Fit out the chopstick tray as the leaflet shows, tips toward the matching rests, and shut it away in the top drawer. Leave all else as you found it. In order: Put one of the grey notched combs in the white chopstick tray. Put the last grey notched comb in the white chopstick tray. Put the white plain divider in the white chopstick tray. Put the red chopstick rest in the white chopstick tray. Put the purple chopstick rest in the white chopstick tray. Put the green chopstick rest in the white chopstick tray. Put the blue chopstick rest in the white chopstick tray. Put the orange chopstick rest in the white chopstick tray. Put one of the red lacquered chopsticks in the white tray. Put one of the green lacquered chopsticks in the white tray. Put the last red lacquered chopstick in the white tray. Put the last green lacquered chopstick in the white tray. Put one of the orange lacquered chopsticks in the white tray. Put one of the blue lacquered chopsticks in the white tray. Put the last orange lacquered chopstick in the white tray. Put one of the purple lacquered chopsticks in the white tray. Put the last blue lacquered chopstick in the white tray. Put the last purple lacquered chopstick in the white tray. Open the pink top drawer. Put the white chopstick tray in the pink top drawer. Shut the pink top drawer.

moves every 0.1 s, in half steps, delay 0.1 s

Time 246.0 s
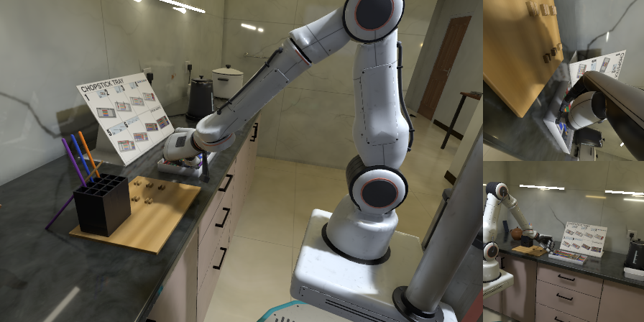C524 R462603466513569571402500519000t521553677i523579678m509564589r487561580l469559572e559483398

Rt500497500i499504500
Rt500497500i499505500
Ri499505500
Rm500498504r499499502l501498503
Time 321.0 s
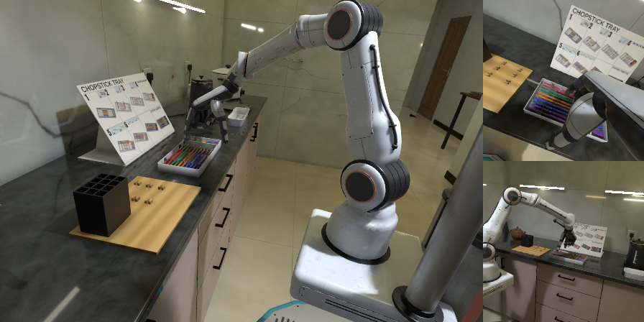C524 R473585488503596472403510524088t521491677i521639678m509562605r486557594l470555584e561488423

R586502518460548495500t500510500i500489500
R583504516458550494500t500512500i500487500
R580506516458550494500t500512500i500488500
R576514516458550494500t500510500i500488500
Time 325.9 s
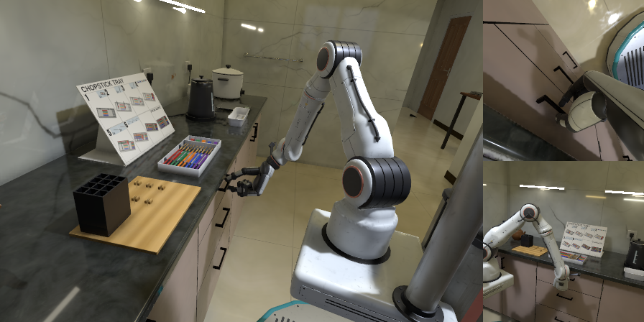C524 R499641506402516494517599496004t521550677i527589678m505561605r486557594l470555585e569508455

Ri501496500m499500501
Rm499500500
Ri501496500m499500500
Ri501496500m499500500
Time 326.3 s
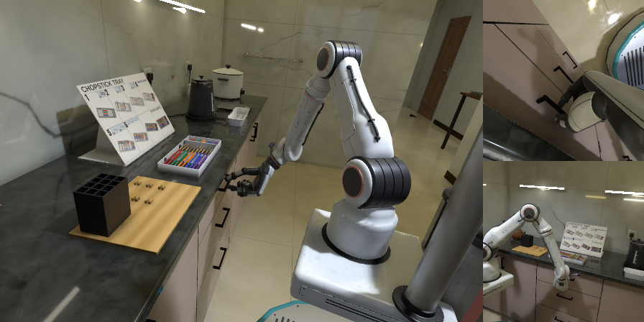C524 R499641506402516494517599496004t521548676i528585678m504562605r486557594l470555585e569508455

Ri501496500m499500500
Ri500496500
Ri500496500
Ri500496500
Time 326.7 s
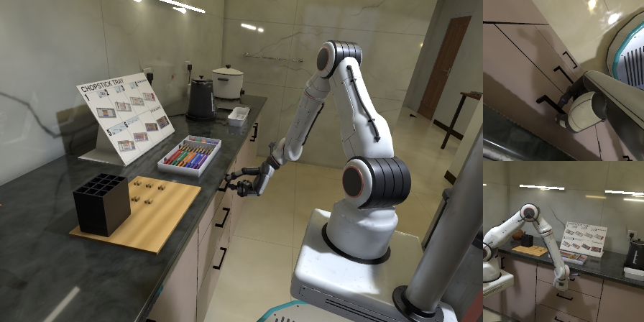C524 R499641506402516494517599496002t521548676i530580679m502561605r486557594l470555585e569508455

Ri500496500
Rt500502500i500498499
Rt501511497i500490495m501500497r500500497l500501498
Rt502520494i501481492m502499495r500500496l501500496
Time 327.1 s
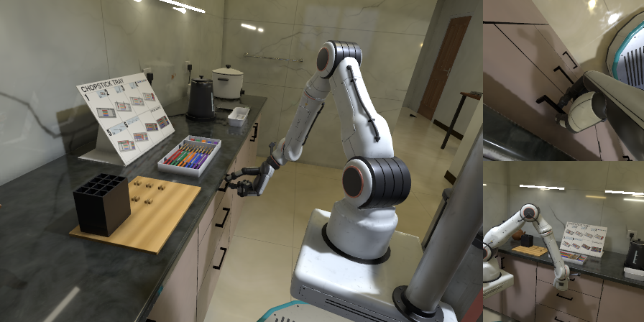C524 R499641506402516494517599496000t521548676i530577679m502562605r486557594l470555585e569508455

Rt503524492i501477490m503499495r500500496l501501496
Ri497478490m503500495r500500496l501501496
Rt502523492m502500495r500500496l501501496
Rm502500496r500501496
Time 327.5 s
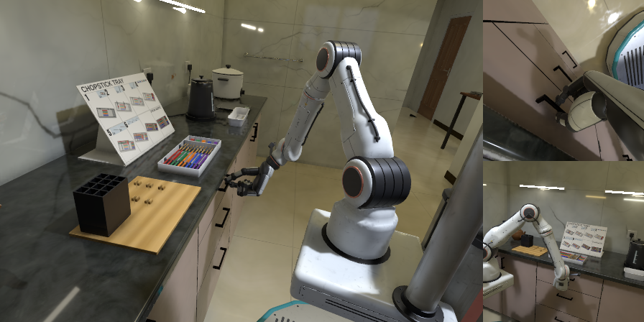C524 R499641506402516494517599495000t522551676i541574677m505561600r486557590l470556581e569508455

Rt503523491i488479490m501500496r500501496l500501497
Rt504523492m501500496r500501496l500501497
Ri487478490m501500496r499501496l500501497
R516496498504500498500t502523492i487483492m501501497r499501497l500501497
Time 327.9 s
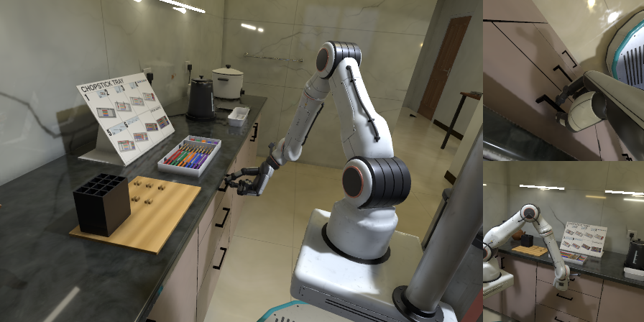C524 R499641506401516493516599495000t522551676i541574677m507561594r486558584l470558576e569509456

R537496495m500501498
R563498488503500499500t502522492i489480491m501502498r500502498l500501498
R582500480i496477490m501502498
R595500476
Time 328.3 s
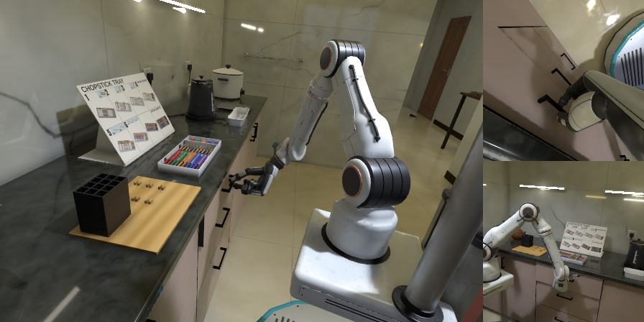C524 R505641506402517494517598496000t519553675i529577678m508562590r486559581l469559573e572507455

R600500475r499502499
R600500475500498500500
R601500473
R602500476
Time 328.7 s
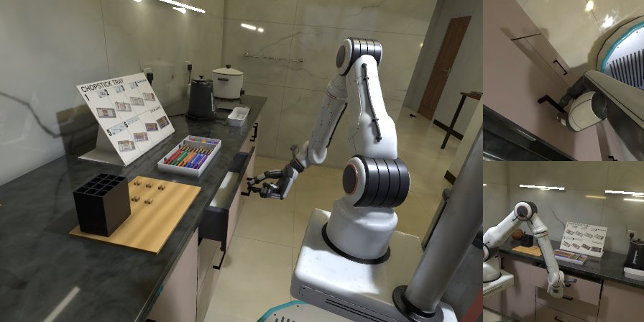C524 R526641501402516494517598496000t518553675i528577678m509564589r485561579l469559572e583505454

R601500477500496500500
R601500477
R598500478
R598500478
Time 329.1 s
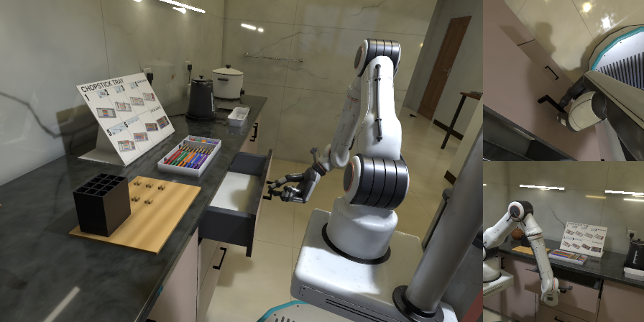C524 R547641497402516492517598496000t518553675i528577678m509564589r485561579l469559572e596505452

R598500478
R594500480
R587500483
R574500486
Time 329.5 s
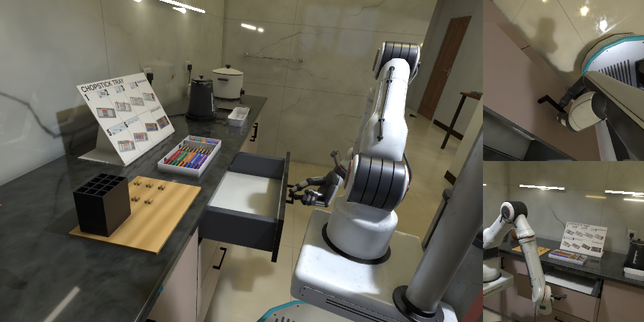C524 R568641493402516492517599496000t518553675i528577678m509564589r485561579l469559572e608506450

R557500490
R538500494
R516498498
hold
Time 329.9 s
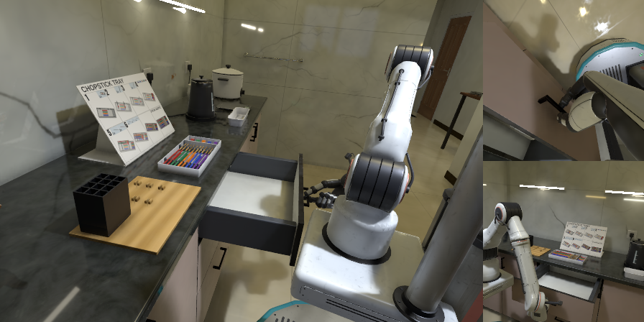C524 R581641490402516492517599496000t518553675i527577678m509564589r485561579l469559572e615507448

hold
Rt505518494i499485494
Rt504508499i497496497m500500506r500500501
Rt502473506i497536501m498509536r500497520l502496508
R498500499t504426496i500578489m496548565r497519560l503497540
